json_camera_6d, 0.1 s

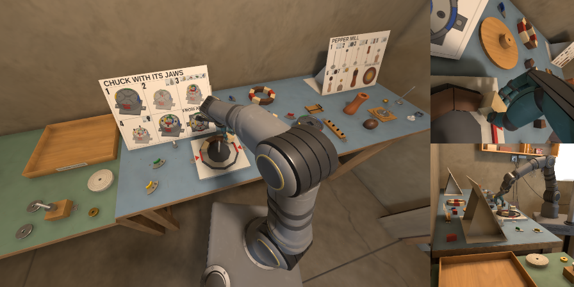R 60 -35 666, 11 75 65, 59 -57 57, 19, tips 12 21 104, 18 53 106, 3 53 106. Base. Camera 1430, 0 -59 -81
{"arm": {"position": [0.060, -0.035, 0.666], "rotation": [-0.803, -0.319, 0.503, 0.586, -0.573, 0.573], "gripper": 0.019, "thumb": [0.012, 0.021, 0.104], "index": [0.018, 0.053, 0.106], "middle": [0.003, 0.053, 0.106]}, "base": [0.000, 0.000, 0.000]}

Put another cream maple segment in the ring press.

{"arm": {"position": [0.055, -0.022, 0.673], "rotation": [-0.806, -0.318, 0.498, 0.582, -0.574, 0.575], "gripper": 0.004, "thumb": [0.015, 0.049, 0.094], "index": [0.017, 0.034, 0.099], "middle": [0.004, 0.043, 0.101]}, "base": [0.000, 0.000, 0.000]}
